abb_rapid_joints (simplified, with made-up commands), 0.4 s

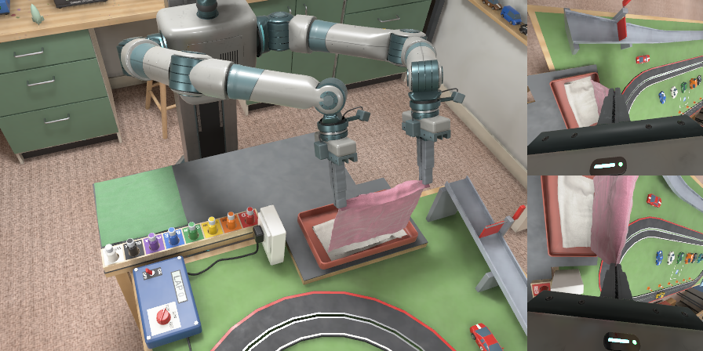R joints 116 -9 -107 50 -80 76 -31, 787 126 258, 47 0 -88, 88 -1 47, 2. L joints 102 45 -79 78 79 -88 -57, 788 365 256, 47 -1 -88, 88 0 47, 2. Torso joints 558. Camera 1376 -290 1130, -62 23 -75, 33 94 1
T_ROB_R: MoveAbsJ [116.3,-9.3,-107.1,50.1,-80.4,76.0,-30.8], v10, fine, tool0;
T_ROB_R: g_MoveTo 2.3;
T_ROB_L: MoveAbsJ [102.4,44.8,-78.6,78.3,79.2,-87.7,-57.4], v10, fine, tool0;
T_ROB_L: g_MoveTo 2.4;
Set_torso [557.7];

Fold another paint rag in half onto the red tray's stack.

T_ROB_R: MoveAbsJ [115.5,-7.5,-107.9,56.4,-81.7,73.7,-26.6], v80, fine, tool0;
T_ROB_R: g_MoveTo 1.4;
T_ROB_L: MoveAbsJ [99.9,46.8,-78.7,82.8,78.3,-86.5,-55.0], v80, fine, tool0;
T_ROB_L: g_MoveTo 1.9;
